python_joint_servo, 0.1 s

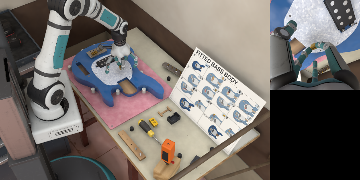R joints -35 24 115 0 40 23, 449 270 94, 0 -1 -100, 98 21 0, 123, tips 0 -85 146, 14 -4 148, 33 45 146, -40 55 146, -16 -5 149. Torso joints 665. Base. Camera 107 -1004 1354, 21 64 -74, 94 -33 -2
arm.servo_j([-0.607, 0.424, 2.013, -0.007, 0.706, 0.396])
arm.gripper.move(0.123)
arm.move_thumb(0.000, -0.085, 0.146)
arm.move_index(0.014, -0.004, 0.148)
arm.move_middle(0.033, 0.045, 0.146)
arm.move_ring(-0.040, 0.055, 0.146)
arm.move_little(-0.016, -0.005, 0.149)
torso.move(0.665)
base.move(0.000, 0.000, 0.000)

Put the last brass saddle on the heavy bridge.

arm.servo_j([-0.712, 0.448, 1.965, 0.000, 0.725, 0.487])
arm.gripper.move(0.122)
arm.move_index(0.008, -0.004, 0.146)
arm.move_middle(0.032, 0.045, 0.146)
arm.move_ring(-0.040, 0.055, 0.147)
arm.move_little(-0.011, -0.004, 0.147)
